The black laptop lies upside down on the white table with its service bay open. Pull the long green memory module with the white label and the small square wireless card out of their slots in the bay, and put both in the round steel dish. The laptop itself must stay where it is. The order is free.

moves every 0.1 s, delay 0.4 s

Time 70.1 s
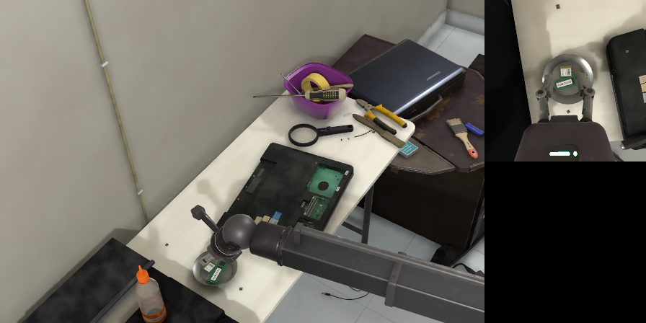C545 R456801474458584535563500578035e500761449

R518503504497512498497
R537506507494525497494
R546505507494531497500
R546504507496532496500
R546503507498532497500
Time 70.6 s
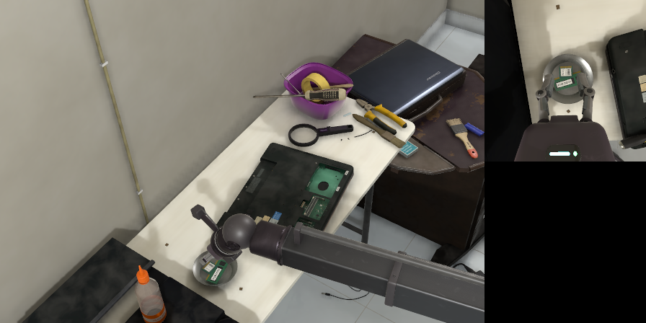C545 R456802474458584535563500578035e500761449

R546501506499533498497
R546499505501534498500
R546497505503534498500
R547496504505534499500
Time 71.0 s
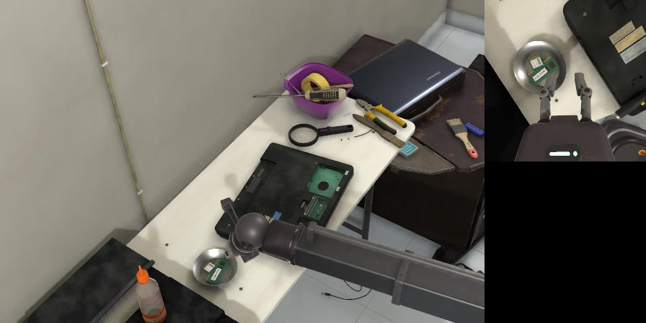C545 R476804479481588543591501541029e509761448

R544495503506532500500
R527496502505521500500
R510498501502508499500
hold
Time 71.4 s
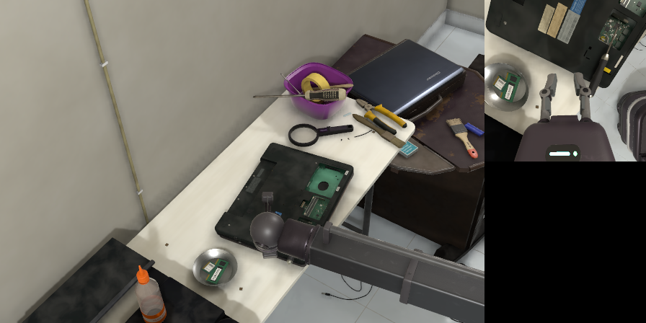C545 R495803482505587549600499492026e517761448

hold
R499502500
R500508500e500509499
R500515500e500515499
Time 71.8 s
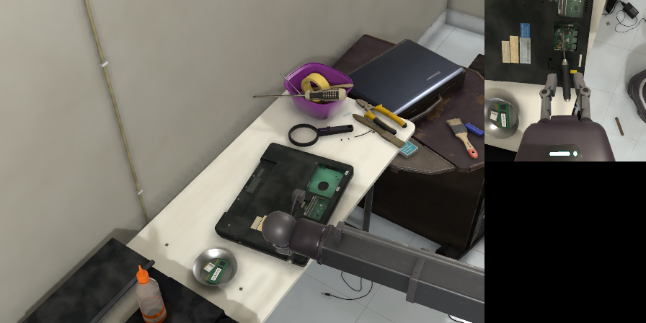C545 R505802483517585550595500468026e520761448

R500517500e500517499
R500513500e500513500
hold
hold
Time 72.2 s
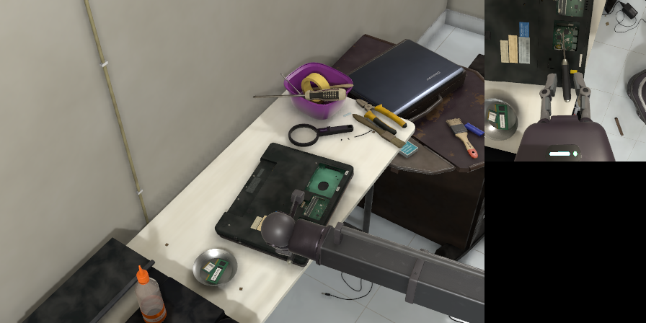C545 R505803483517585550595500468026e520762448

hold
hold
R500500500500500500474
hold
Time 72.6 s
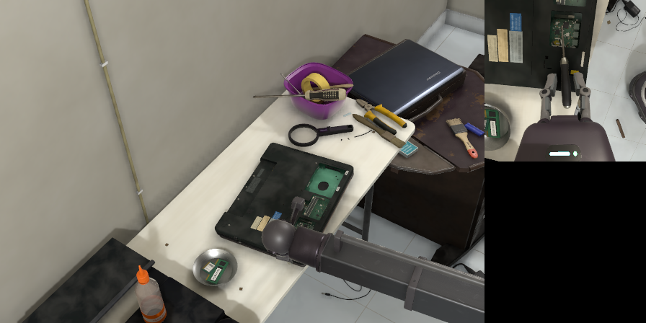C545 R505809483517585550595500468026e520767448

hold
hold
hold
hold
hold
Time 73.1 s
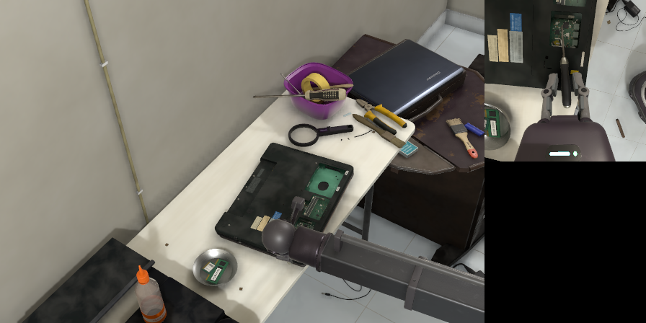C545 R505809483517585550595500468018e520767448

hold
R500499500
R500493500e500493500
R500484500e500485500
R500476500e500479499
R500473500e499477498
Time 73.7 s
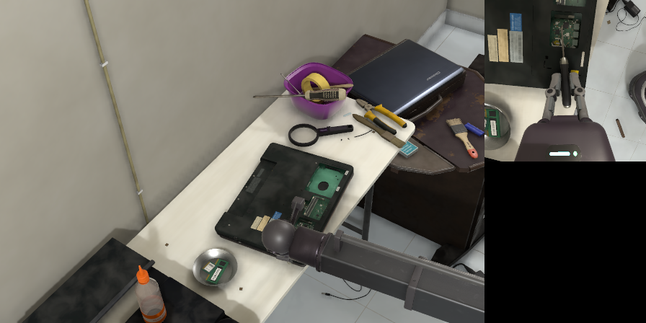C545 R505808483517585550595500468013e520767448

R500472500e499477498
R500475500e500478499
R500481500e501480501
hold
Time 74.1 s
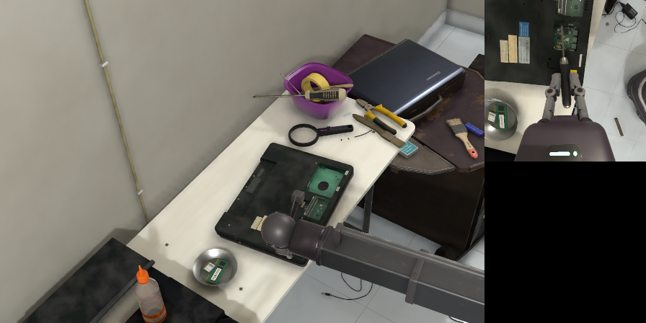C545 R505801483517584551595500468013e520762448

R500498500
hold
hold
hold
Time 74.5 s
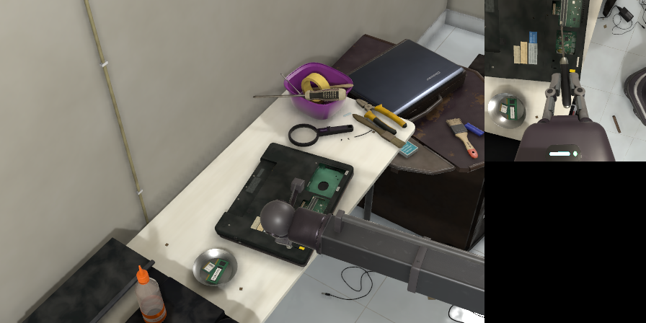C545 R505792483517585550595500468013e520751448

R506503512498512505500
R512506523496525511500
R514508529495530512500
R514507527495531511500
R514506527495531511500
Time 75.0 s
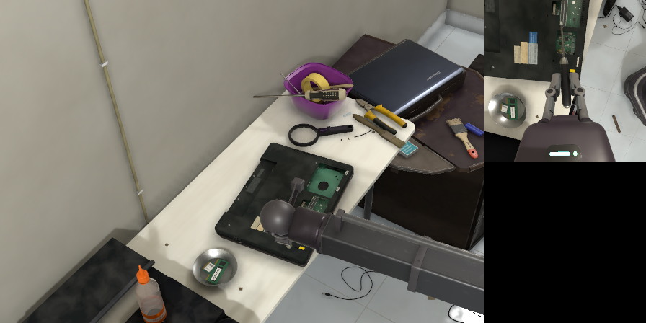C545 R505793483517585550595500468013e520751448

R515506527495531510500
R516505527495531509500
R516505527495531507500
R516503527495531507500
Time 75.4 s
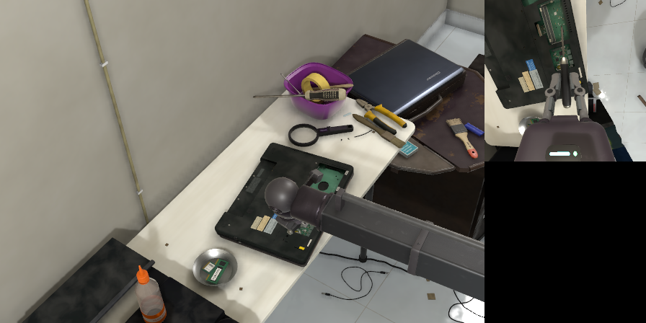C545 R511796495521592534570511429013e523751468

R516503526496531506500
R517502526496531505500
R517502526495531504500
R517501526494531504500
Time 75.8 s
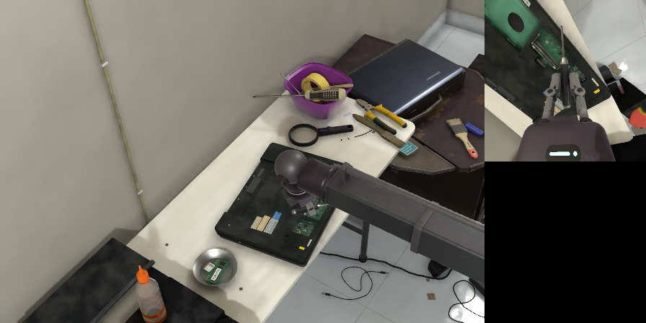C545 R516798506521596519534511407013e526751482

R518501526494531503500
R519500526494531502500
R519499527494531501500
R520498527494531501500
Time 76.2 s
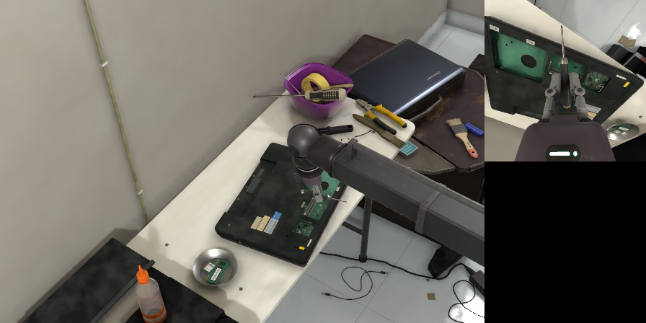C545 R523799519518598501482504402013e535751505

R520497526494530500500
R521496526493530500500
R521496526492530499500
R523496526491529498500
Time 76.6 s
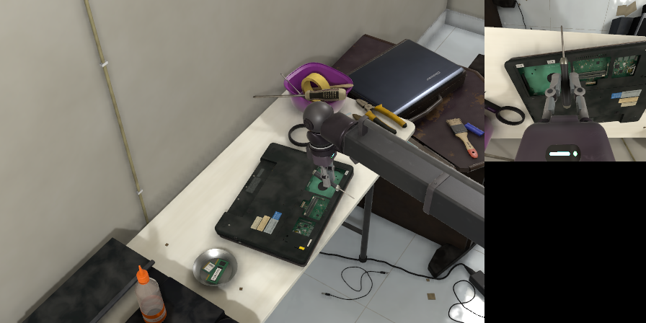C545 R530799529513598486445496417013e541751518

R524495526491529498500
R524495526491528497500
R525494526490528496500
R526494526489528496500
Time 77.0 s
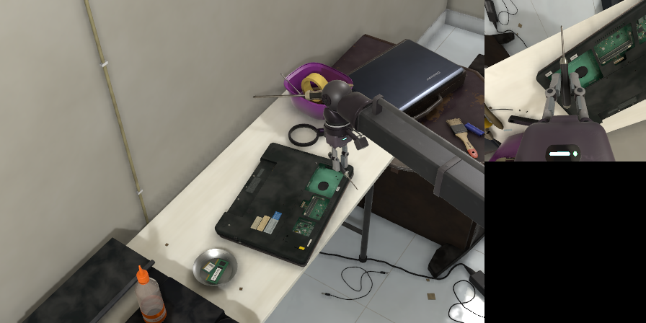C545 R540798542503595470412489455013e555751539

R526493526489527496500
R527492526489526496500
R527492525489524496500
R517495515493515497500
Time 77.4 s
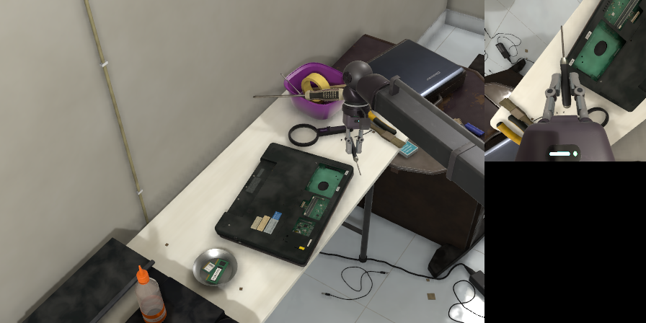C545 R550795554493590458401490497013e569751555

R505498505
hold
hold
R500501500500500500500
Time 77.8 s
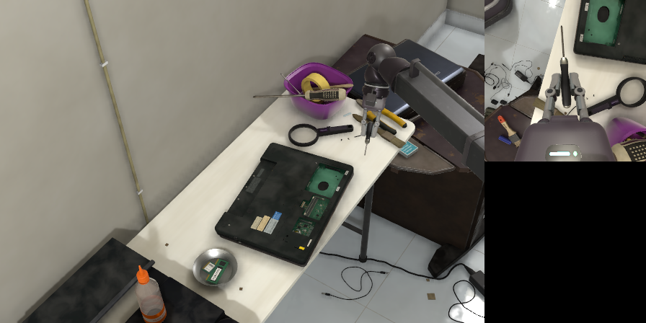C545 R560792565481584449406499533013e582752568

R500505500e500505500
R500512500e500512500
R500520500e500518499
R500526500e500522498
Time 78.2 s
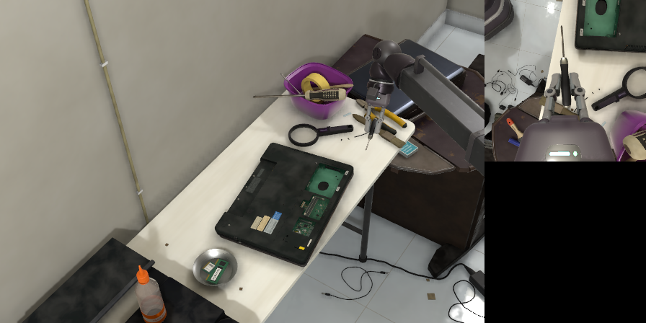C545 R561792565481584449406500535013e581751568

R500530500e499523497
R500529500e499522497
R500527500e500522499
R500526500e500522500
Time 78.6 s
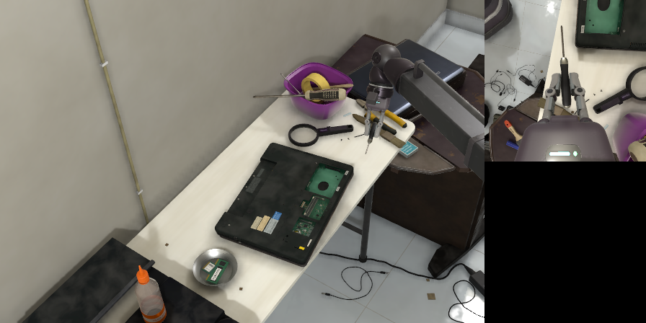C545 R561798565481584449406500535013e581759568

R500522500e501522502
R500515500e501517503
hold
hold
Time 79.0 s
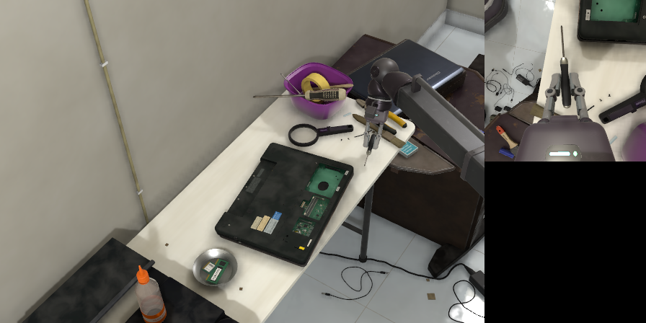C545 R560809565481585450406500535013e581769567

hold
hold
hold
hold
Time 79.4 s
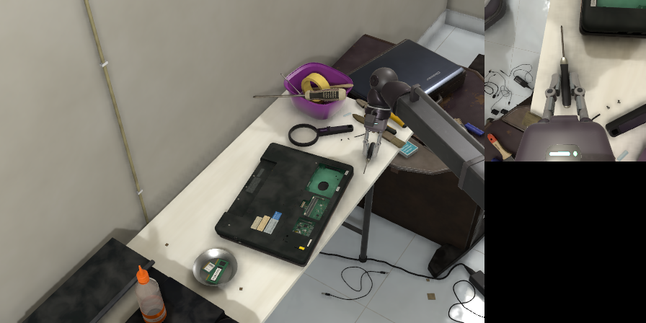C545 R560814565481584449406500535013e581773568

R500501500
R500503500
R500504500
R500504500
R500503500
R500503500
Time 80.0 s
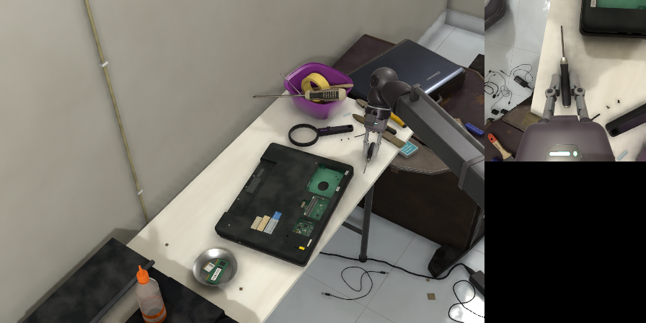C545 R560814565481584449406500535013e581773568

R500503500
R500500500
hold
hold
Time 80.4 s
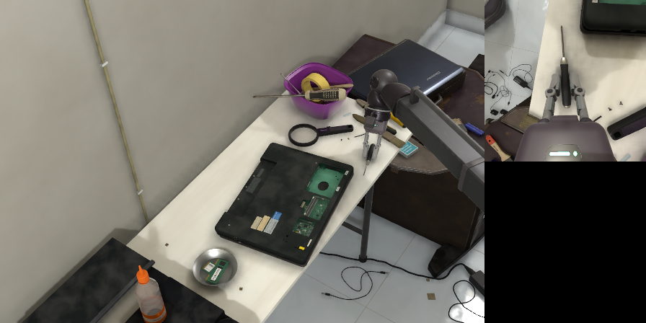C545 R560816565481584449406500535013e581775568

hold
hold
R500500500500500500517
hold
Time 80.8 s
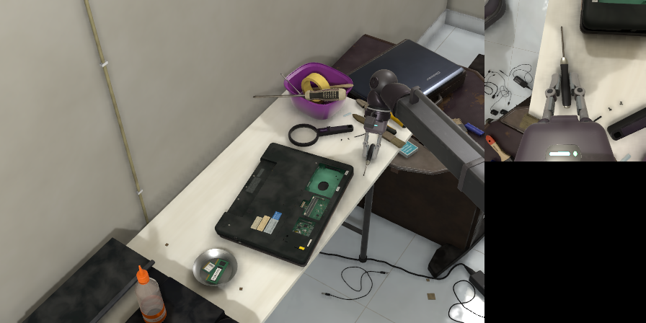C545 R560816565481584449406500535013e581775568

hold
hold
hold
hold
hold
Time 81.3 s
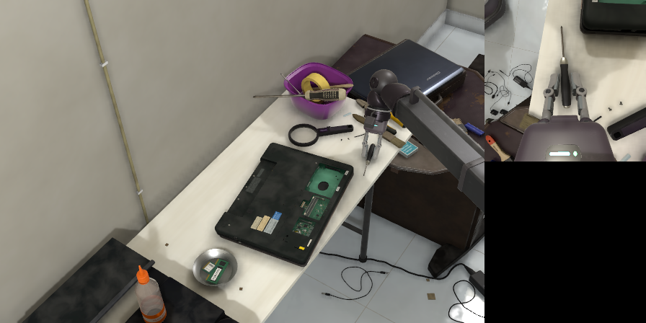C545 R560816565481584449406500535028e581775568

hold
R500498500
R500493500e500493500
R500485500e500486500
R500478500e500480501
R500472500e501477502
R500471500e501477503
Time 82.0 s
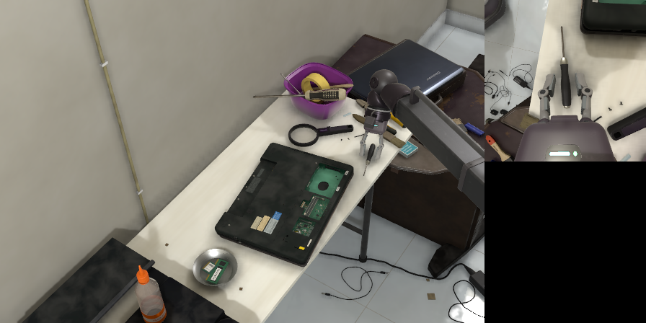C545 R560816565481584449406500535030e581775568

R500472500e501478502
R500473500e500478501
R500473500e500478501
R500473500e500478500
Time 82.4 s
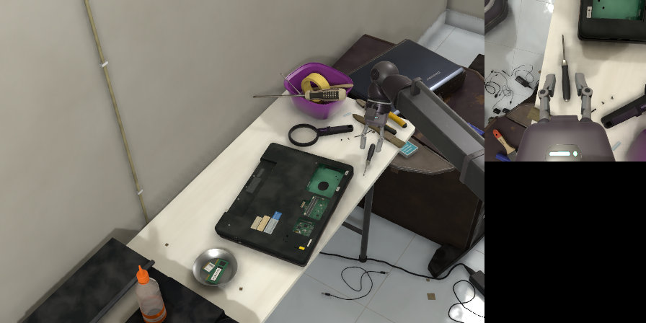C545 R560807565481583448406500535030e582767568

R500477500e499478499
R500484500e499482497
hold
hold
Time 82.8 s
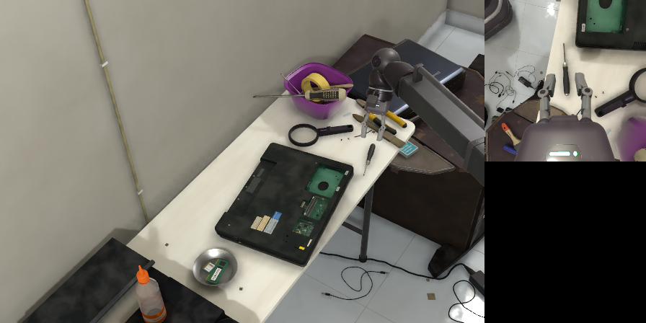C545 R560796565480583448406500535030e582754568

hold
hold
hold
hold
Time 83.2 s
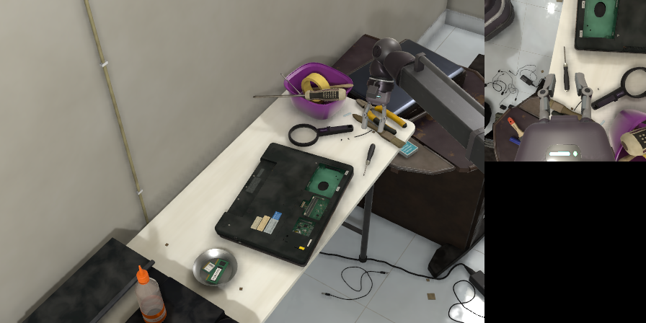C545 R560790565481584449406500535030e581749568

hold
hold
hold
hold
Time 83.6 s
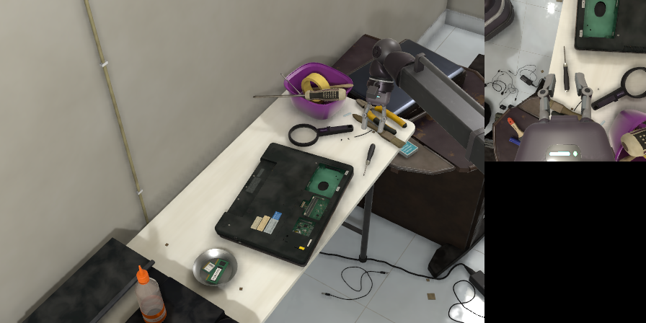C545 R560791565481584449406500535030e581750568

hold
hold
hold
hold
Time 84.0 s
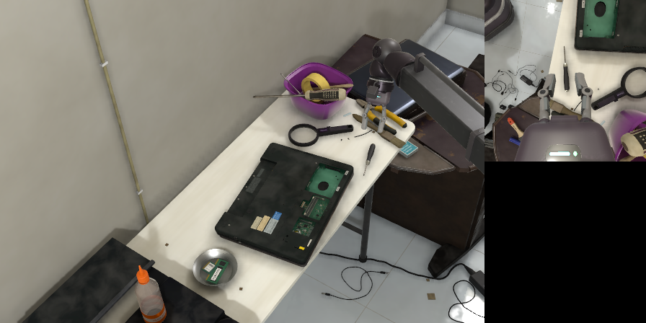C545 R560791565481584449406500535030e581750568

done
